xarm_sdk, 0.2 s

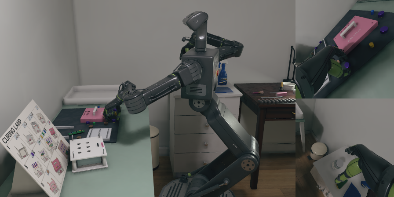R 220 -566 258, 2 -1 -100, 74 -67 2, 96, tips 15 -12 123, 21 106 124, 4 106 125, -13 107 122, -28 104 102. L 486 192 33, 0 0 -100, -99 -17 0, 33, tips 15 -23 125, 24 -71 125, 6 -71 125, -10 -40 66, -21 -39 60. Base. Camera -224 1587 661, 32 -90 -31, -94 -33 -2
right.set_servo_cartesian([220.4, -566.0, 257.8, 178.9, -0.3, 48.1])
right.set_gripper_position(850)
right.move_thumb(15.0, -12.1, 123.1)
right.move_index(21.1, 105.7, 124.2)
right.move_middle(4.0, 106.3, 125.3)
right.move_ring(-12.5, 106.7, 121.6)
right.move_little(-28.2, 104.4, 102.2)
left.set_servo_cartesian([486.2, 192.0, 33.0, -179.9, 0.0, -80.1])
left.set_gripper_position(294)
left.move_thumb(14.7, -22.7, 124.6)
left.move_index(23.9, -70.8, 125.2)
left.move_middle(6.4, -71.1, 125.1)
left.move_ring(-9.6, -40.0, 66.4)
left.move_little(-21.4, -39.1, 59.9)
base.move(0.0, 0.0, 0.0)

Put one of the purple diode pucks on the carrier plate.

right.set_servo_cartesian([220.4, -566.0, 257.7, 178.9, -0.3, 48.1])
right.move_thumb(14.9, -12.0, 123.1)
right.move_index(21.1, 105.6, 124.3)
right.move_ring(-12.6, 106.7, 121.6)
left.set_servo_cartesian([485.9, 191.9, 28.1, -179.9, 0.0, -80.1])
left.move_thumb(14.7, -22.8, 124.1)
left.move_index(23.2, -70.8, 125.0)
left.move_middle(6.4, -71.2, 124.9)
left.move_ring(-9.7, -40.1, 65.8)
left.move_little(-21.0, -39.1, 59.4)
base.move(-0.1, -0.1, 0.0)
